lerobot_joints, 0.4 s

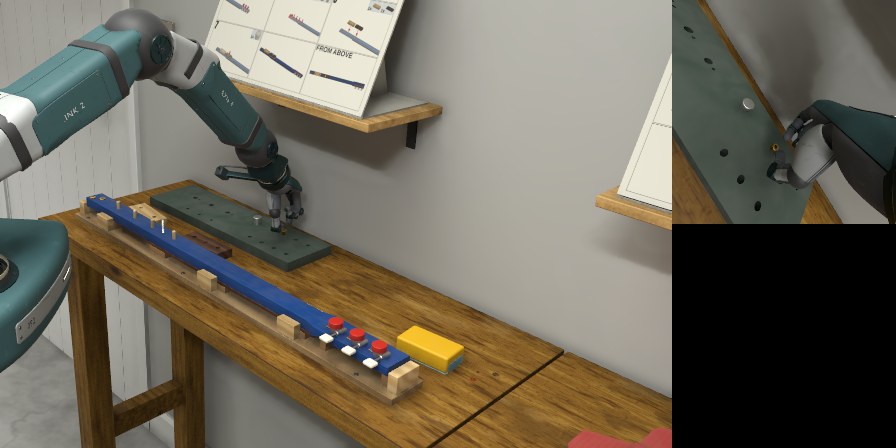R joints -58 61 73 7 -8, 430 613 904, 9 -1 -100, 43 90 3, 10, tips 18 29 106, 18 65 108, 7 43 74. Torso joints 709. Base. Camera 486 -856 1547, 3 92 -39, 100 -1 5
{"j1.pos": -58.0, "j2.pos": 60.6, "j3.pos": 73.0, "j4.pos": 7.5, "j5.pos": -7.9, "grip.pos": 11, "thumb_x.pos": 17.7, "thumb_y.pos": 28.7, "thumb_z.pos": 106.4, "index_x.pos": 17.7, "index_y.pos": 64.8, "index_z.pos": 108.0, "middle_x.pos": 6.6, "middle_y.pos": 43.5, "middle_z.pos": 73.6, "t1.pos": 709.1, "forward.pos": 0.0, "left.pos": 0.0, "turn_left.pos": 0.0}

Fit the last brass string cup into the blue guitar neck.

{"j1.pos": -58.3, "j2.pos": 62.8, "j3.pos": 71.9, "j4.pos": 6.3, "j5.pos": -7.9, "grip.pos": 11, "thumb_x.pos": 17.5, "thumb_y.pos": 29.0, "thumb_z.pos": 106.2, "index_x.pos": 17.7, "index_y.pos": 64.6, "index_z.pos": 108.0, "middle_x.pos": 6.6, "middle_y.pos": 43.7, "middle_z.pos": 73.0, "t1.pos": 709.1, "forward.pos": 0.1, "left.pos": 0.0, "turn_left.pos": 0.0}
